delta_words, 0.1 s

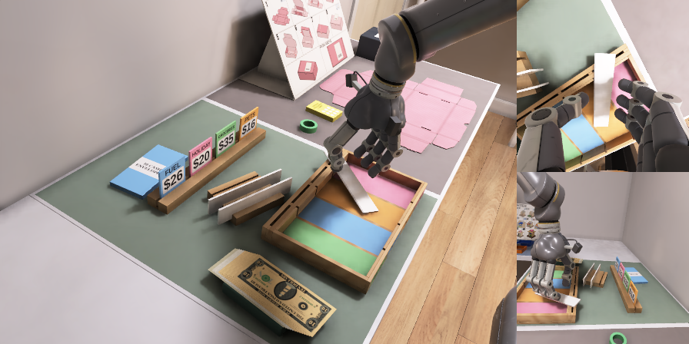R 248 530 762, -8 99 11, 93 3 37, 48, tips 0 -37 175, 30 34 178, 0 35 178, -30 34 178. Camera 602, 6 60 79, 100 -10 0

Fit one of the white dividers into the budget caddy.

R down 7 tipaway 0 close 1t500500500i500500500m500500499r500500500
